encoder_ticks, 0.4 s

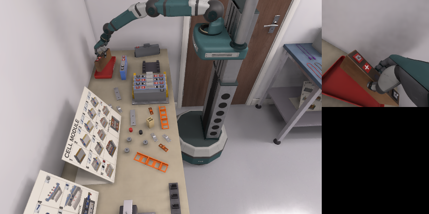R joints 14 85 37 26 -3, 792 -173 107, -11 0 -99, 97 -21 -10, 28, tips 16 30 124, 21 73 125, 4 73 125. Torso joints 845. Base. Camera 350 1109 936, 0 -67 -74, -100 0 -1
2211,3019,2472,2348,2016,28,16,30,124,21,73,125,4,73,125,845,0,0,2048

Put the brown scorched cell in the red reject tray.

2213,3042,2470,2309,2007,13,18,54,115,20,55,121,4,63,122,845,0,0,2048
